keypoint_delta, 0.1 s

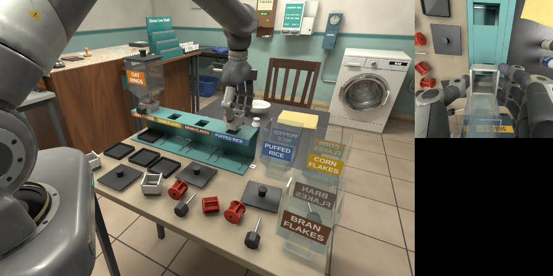R 95 310 746, 0 100 0, 49 0 87, 48, tips 0 -36 175, 30 35 178, 0 35 178, -30 35 178. Base. Camera 512, 0 48 88, 100 0 0

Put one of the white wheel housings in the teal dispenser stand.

R500501500507500513492500486t500517496i500490498m500490498r500491498 B500500500
